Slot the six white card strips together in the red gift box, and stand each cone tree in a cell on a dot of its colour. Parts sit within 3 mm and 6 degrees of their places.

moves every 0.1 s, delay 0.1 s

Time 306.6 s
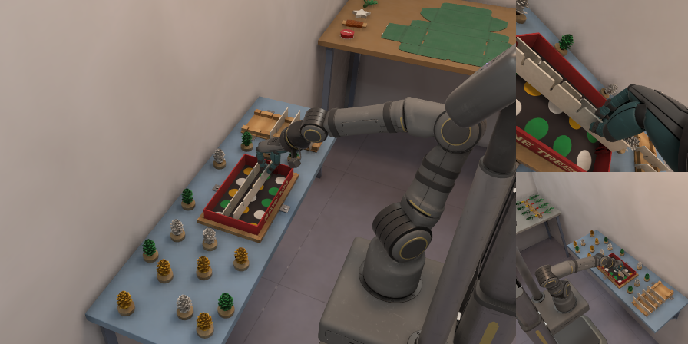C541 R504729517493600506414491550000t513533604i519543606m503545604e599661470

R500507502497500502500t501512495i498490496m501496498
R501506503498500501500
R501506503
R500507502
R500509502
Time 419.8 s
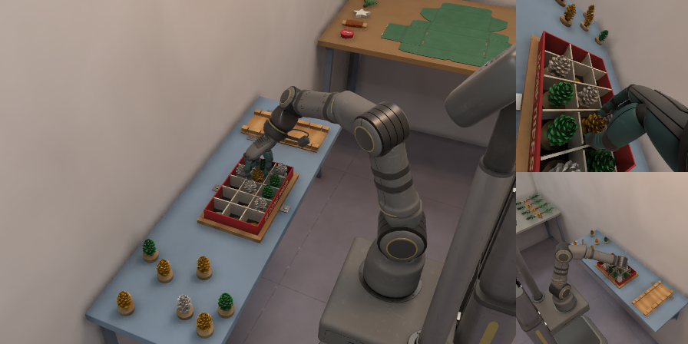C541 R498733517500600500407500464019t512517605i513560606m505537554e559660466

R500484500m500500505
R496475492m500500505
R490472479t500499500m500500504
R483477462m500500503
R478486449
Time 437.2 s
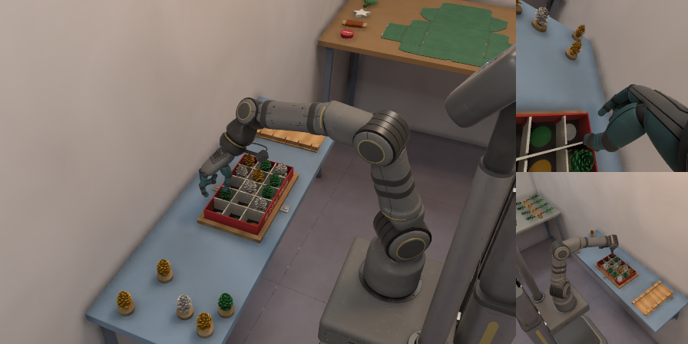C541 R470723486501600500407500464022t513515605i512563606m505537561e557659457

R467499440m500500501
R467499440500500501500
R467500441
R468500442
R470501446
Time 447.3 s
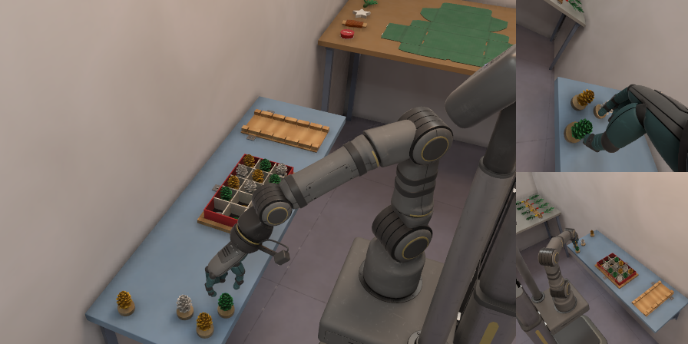C541 R481726420500600500407501464022t512515604i512563605m505536562e576656456

hold
hold
hold
R500500502
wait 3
R500509501500492500500
R500518501500486500500
R499522501500487500500
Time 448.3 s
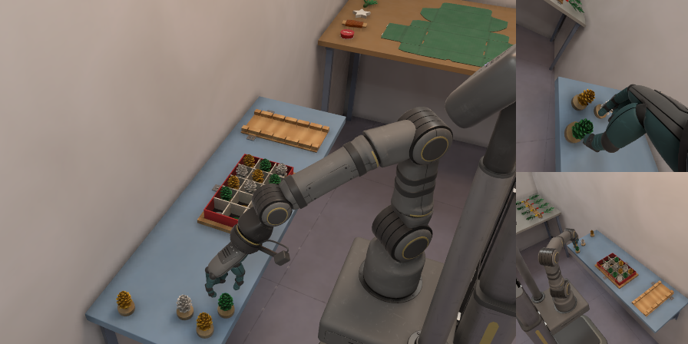C541 R481727420501600500408501460022t512515604i512563605m505536562e574656456

R499518501t500503500i500497500
R500512502t500505500i500495500
R500507501i500495500
Rt500504500i500494500
Rt500504500i500494500
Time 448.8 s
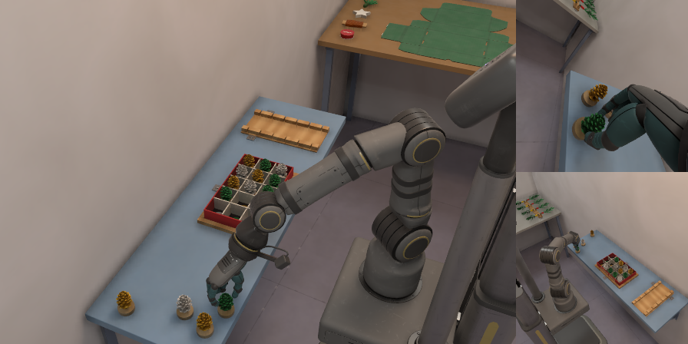C541 R481734420500600500412501452016t513519604i512559605m505536562e572656455

Rt500499500i500496500
Rt501503499i501496499
Rt501507499i502492498m500500498
Rt501512498i502490497m500500497
hold
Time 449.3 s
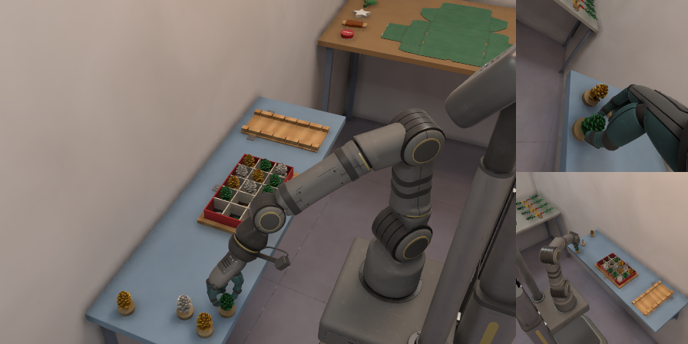C541 R481734420500600500412501452014t513520604i513556605m505536561e572656455

Rt501512497i501489497m500500497
R500494502m500500497
R500486502
R500475509m500500497
R500468520499502500500
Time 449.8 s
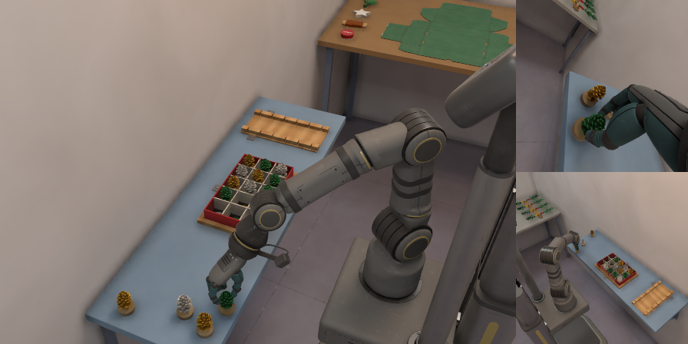C541 R481729421500600500412500452013t513521604i513556605m505536556e574656456

R501468536
R502474551500503500500m500500498e518500514
R503484562500503500500
R504492568500503500500
R503497570500503500500
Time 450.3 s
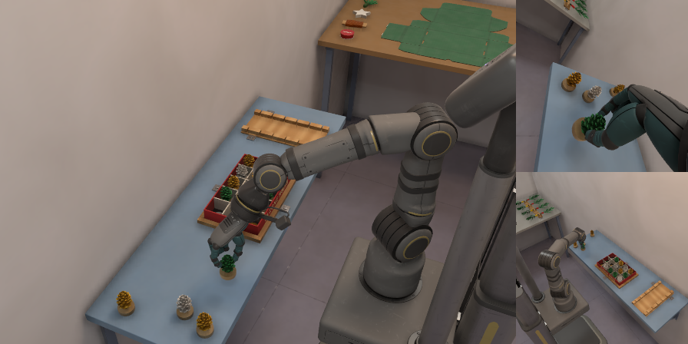C541 R482720444500600499410500456013t513521604i513556605m505536554e580656461

R503499571500503500500m500501499
R503500570500504500500
R503500570
R503500566501503500500
R503500560501503500500
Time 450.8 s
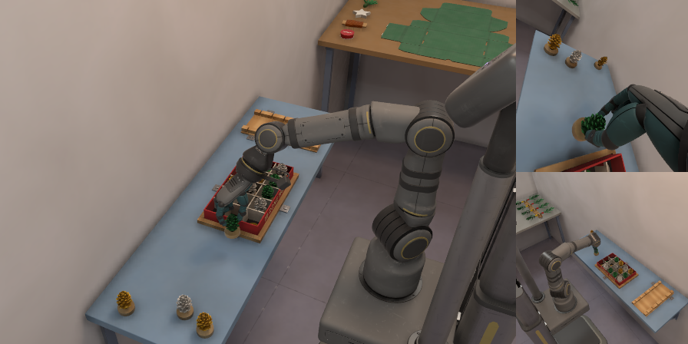C541 R483720470500600499408499460014t513521604i513556605m505537553e579656462

R502502550501504500500
R502503539500504500500
R501503526
R501503514
R500501506
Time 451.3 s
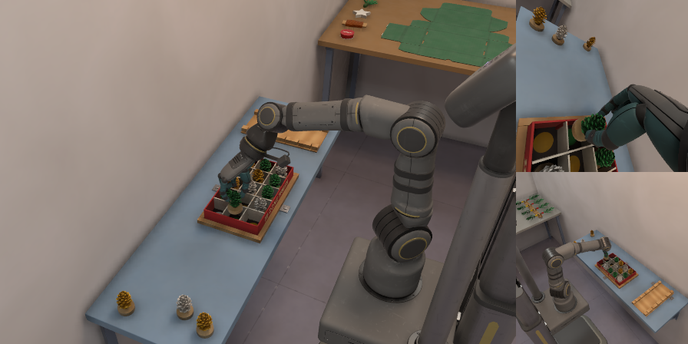C541 R484721485500600499407499464014t513521604i513556605m505537553e574656461

hold
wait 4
R500500499
hold
hold
hold
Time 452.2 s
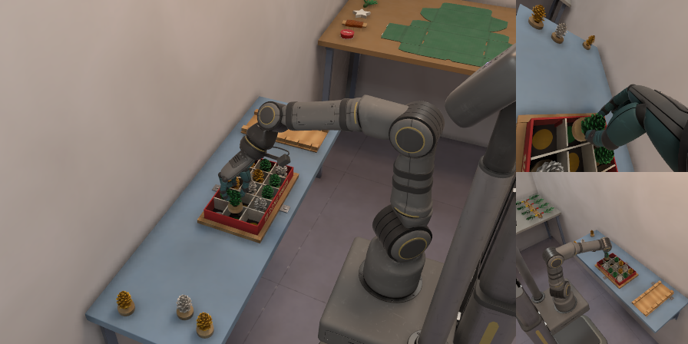C541 R484721485500600500407500464014t513521604i513556605m505537553e574656461

R499512501
R498523501
R498530501
R499527501
R500519501
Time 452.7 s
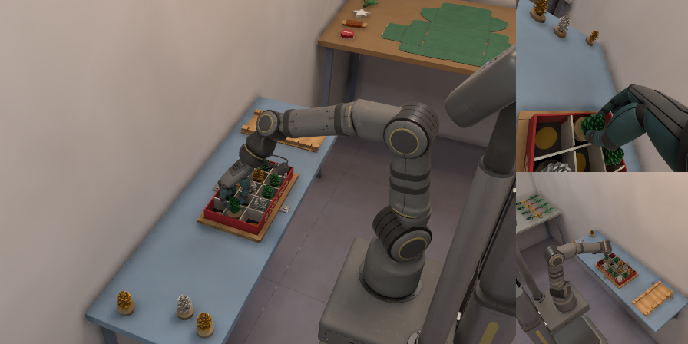C541 R484729485500600499407500464014t513521604i513556605m505537553e571657460

R500512501t501508498i501492498
Rt500503500i500497500
R500503500t500499500i500501500
Rt500499500i500501500
Rt500498500i500502500
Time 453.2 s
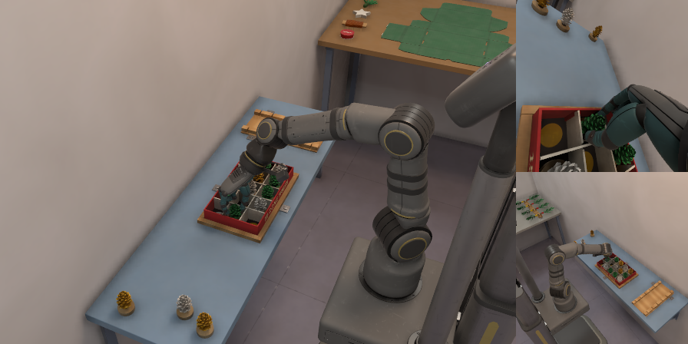C541 R484733485500600500407500464016t513519604i513558606m505537553e569657460

hold
hold
R500489501t500498500i500502500m500500501
R499478498t500497500i500505500m500499505
R494471484m500498506
R487473467m500499506
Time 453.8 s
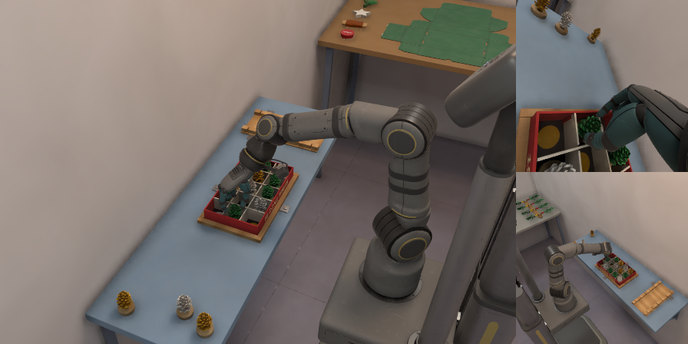C541 R483727484500600500407500464021t513516604i512563606m505536557e572656461

R481482450m500500505
R477490440
R476496435500500500500
R475499433
R475500432m500500501
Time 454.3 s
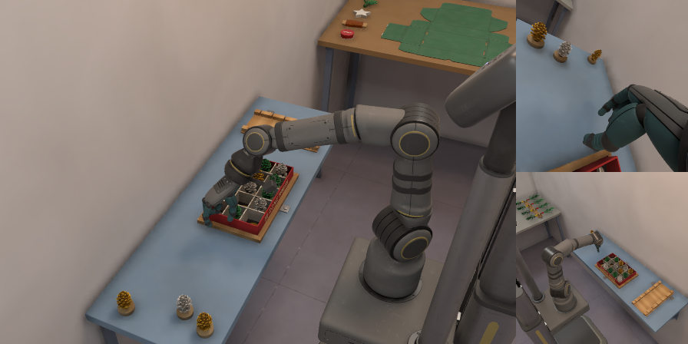C541 R474723460500600500407500464022t513515604i513564606m505536562e572656459

R475500432500500500500
R475500433
R476500434
R478501438
R480502445
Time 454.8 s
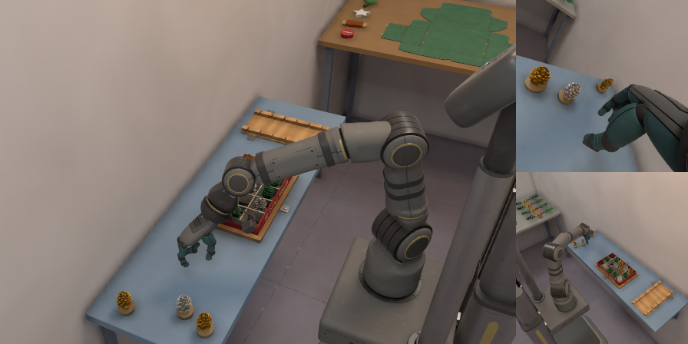C541 R463723429501600500407501464022t513515604i513564606m505536562e563658452

R485506458
R489509470e487506483
R494508484
R497505493
hold
